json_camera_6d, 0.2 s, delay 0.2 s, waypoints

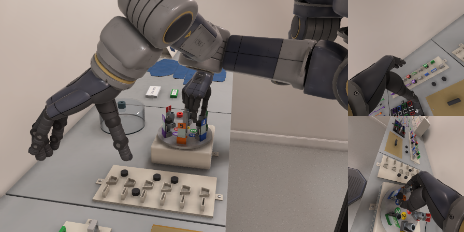R 81 -1 1015, -2 90 44, -53 37 -76, 24, tips 15 19 124, 15 74 125, 6 43 69, -10 40 62, -22 40 56. L -129 49 467, -1 90 44, 98 9 -16, 96, tips 15 12 123, 21 -106 124, 4 -106 125, -13 -107 122, -28 -104 102. Base. Camera 612, 1 -90 -44
{"right": {"position": [0.081, -0.001, 1.015], "rotation": [0.847, 0.248, -0.471, -0.532, 0.366, -0.763], "gripper": 0.024, "thumb": [0.015, 0.019, 0.124], "index": [0.015, 0.074, 0.125], "middle": [0.006, 0.043, 0.069], "ring": [-0.010, 0.040, 0.062], "little": [-0.022, 0.040, 0.056]}, "left": {"position": [-0.129, 0.049, 0.467], "rotation": [0.182, -0.433, 0.883, 0.983, 0.090, -0.159], "gripper": 0.096, "thumb": [0.015, 0.012, 0.123], "index": [0.021, -0.106, 0.124], "middle": [0.004, -0.106, 0.125], "ring": [-0.013, -0.107, 0.122], "little": [-0.028, -0.104, 0.102]}, "base": [0.000, 0.000, 0.000]}

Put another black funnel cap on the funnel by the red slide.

{"right": {"position": [0.011, -0.015, 0.974], "rotation": [0.679, 0.333, -0.654, -0.734, 0.292, -0.613], "gripper": 0.025, "thumb": [0.015, 0.019, 0.124], "index": [0.015, 0.074, 0.126], "middle": [0.006, 0.044, 0.073], "ring": [-0.010, 0.040, 0.066], "little": [-0.022, 0.040, 0.057]}, "left": {"position": [-0.129, 0.050, 0.466], "rotation": [0.182, -0.433, 0.883, 0.983, 0.091, -0.159], "gripper": 0.096, "thumb": [0.015, 0.012, 0.123], "index": [0.021, -0.106, 0.124], "middle": [0.004, -0.106, 0.125], "ring": [-0.013, -0.107, 0.122], "little": [-0.028, -0.104, 0.102]}, "base": [0.000, 0.000, 0.000]}
